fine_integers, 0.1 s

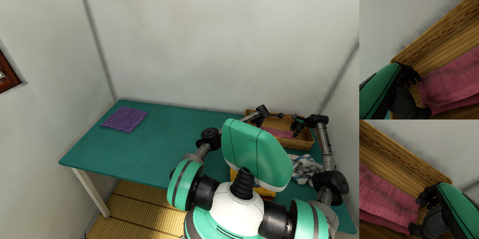R 792 -213 859, -1 11 -99, 98 18 1, 44, tips 15 17 124, 21 76 125, 4 76 125, -13 77 122, -28 78 109. L 756 3 857, 1 0 -100, -97 -23 -1, 60, tips 15 -10 125, 21 -85 126, 4 -85 125, -13 -85 122, -28 -87 109. Base. Camera -257 20 1651, 69 37 -62, 45 -89 -4
79200,-21282,85945,-19652,-23530,-1208,4400,1493,1703,12409,2098,7599,12518,430,7607,12513,-1274,7663,12186,-2765,7848,10931,75642,253,85718,-24538,19494,-110,5990,1473,-978,12457,2081,-8457,12550,390,-8480,12523,-1259,-8489,12160,-2791,-8720,10931,0,0,0

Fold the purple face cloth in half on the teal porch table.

78990,-21291,87157,-19642,-23530,-1208,4441,1474,1638,12470,2098,7621,12520,434,7543,12518,-1270,7610,12181,-2763,7812,10929,75443,225,86960,-24534,19496,-91,6007,1494,-981,12457,2086,-8492,12527,388,-8544,12524,-1271,-8475,12161,-2779,-8674,10933,2,-6,-2
